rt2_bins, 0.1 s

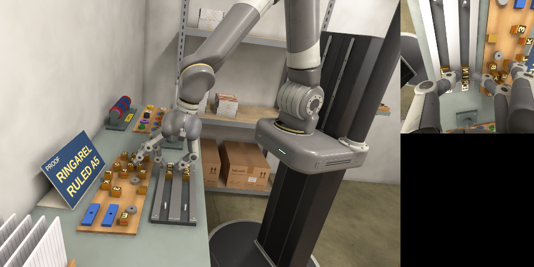R 504 4 66, 15 -6 -99, 91 -39 17, 22, tips 0 -24 175, 30 98 175, 0 21 178, -30 99 175. Base. Camera 726 636 463, -40 -83 -39, -91 38 13

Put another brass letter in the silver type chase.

0 136 124 128 128 129 97 212 128 128 128 128 131 126 128 128 128 128 130 126 128 128 128
